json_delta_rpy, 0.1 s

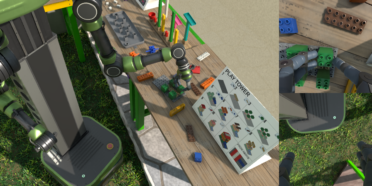R 72 -221 645, 0 0 -100, 100 0 0, 126, tips 0 -75 146, 12 74 147, -12 74 147. L 455 473 811, -3 1 -100, 97 -26 -3, 31, tips 0 24 144, 12 -25 146, -12 -25 146. Base. Camera 823 -418 1942, -37 50 -79, 80 60 0

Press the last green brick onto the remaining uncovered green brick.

{"left": {"position": {"x": 0.0, "y": 0.3, "z": 7.7}, "grip": 0.28, "thumb": {"thumb_x": 0.0, "thumb_y": 1.8, "thumb_z": 0.0}, "middle": {"middle_x": 0.0, "middle_y": -1.3, "middle_z": 0.0}}}
